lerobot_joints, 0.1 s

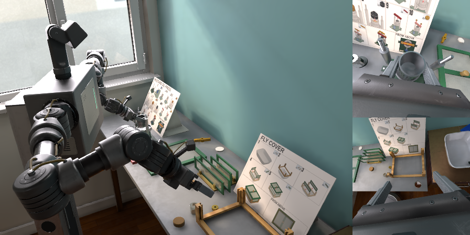R joints 89 80 -76 116 -60 4 -86, 524 -413 384, 55 38 -74, 57 -82 0, 110. L joints 55 97 -148 116 61 -27 -97, 243 640 140, 72 33 -61, 42 -91 1, 57. Torso joints 854. Base. Camera 498 -1289 1002, -2 91 -41, 100 -1 -7
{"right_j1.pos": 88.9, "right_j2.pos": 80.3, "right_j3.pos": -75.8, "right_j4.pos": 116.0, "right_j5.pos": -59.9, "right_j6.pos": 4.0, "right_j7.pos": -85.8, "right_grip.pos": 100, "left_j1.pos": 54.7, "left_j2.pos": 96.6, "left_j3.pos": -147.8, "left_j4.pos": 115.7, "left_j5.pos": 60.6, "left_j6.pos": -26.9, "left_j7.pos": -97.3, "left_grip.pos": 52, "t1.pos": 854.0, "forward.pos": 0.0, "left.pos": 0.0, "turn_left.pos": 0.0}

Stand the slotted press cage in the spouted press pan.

{"right_j1.pos": 88.9, "right_j2.pos": 80.3, "right_j3.pos": -75.8, "right_j4.pos": 116.0, "right_j5.pos": -59.9, "right_j6.pos": 4.1, "right_j7.pos": -85.8, "right_grip.pos": 100, "left_j1.pos": 54.7, "left_j2.pos": 96.0, "left_j3.pos": -147.9, "left_j4.pos": 115.1, "left_j5.pos": 60.7, "left_j6.pos": -27.2, "left_j7.pos": -96.9, "left_grip.pos": 43, "t1.pos": 854.0, "forward.pos": 0.0, "left.pos": 0.0, "turn_left.pos": 0.0}
